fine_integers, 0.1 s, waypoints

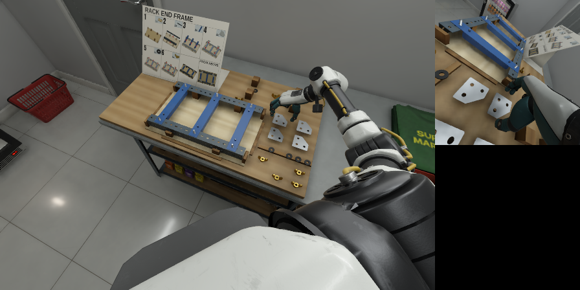R 432 -522 70, 2 2 -100, 78 63 2, 68, tips 15 5 125, 24 88 126, 6 88 125, -10 40 66, -21 39 60. Base. Head -26 57. Camera 54 -37 709, 48 -23 -84, -44 -90 0
43155,-52168,7022,13471,28301,314,6786,1523,541,12477,2368,8832,12560,639,8822,12518,-968,3984,6631,-2112,3902,5958,0,0,0,-4513,10009

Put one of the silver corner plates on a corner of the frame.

43159,-52164,5564,13302,28347,254,6726,1528,534,12477,2365,8853,12559,635,8842,12520,-973,3975,6631,-2088,3899,5954,23,0,-3,-4505,9968
